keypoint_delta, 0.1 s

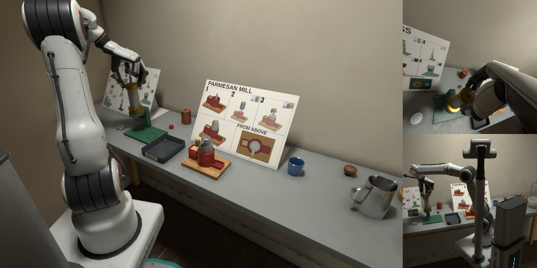R -326 303 976, -1 100 1, 92 0 40, 49, tips 22 32 177, 34 102 178, 9 103 178, -14 61 79, -31 60 72. Base. Camera 1388, -1 51 86, 100 1 0

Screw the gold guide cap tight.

R499501501513501522495500472t499517496i499490498m500492498r500500500l501500500
